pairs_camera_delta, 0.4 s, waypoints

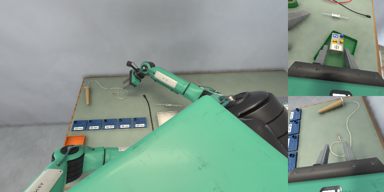R -131 -76 862, -74 42 53, -4 -81 58, 38. L 252 294 702, 84 11 53, 26 78 -57, 44. Base. Head -35 54. Camera 766, 0 -59 -81

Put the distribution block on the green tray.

R: position x=+0 y=+0 z=+0 rotation rx=+0.3 ry=-0.5 rz=+0.3 | L: position x=-21 y=-25 z=-44 rotation rx=+0.1 ry=+0.0 rz=-0.3 grip=+8 | base forward=+0 left=+0 turn_left=+0.0
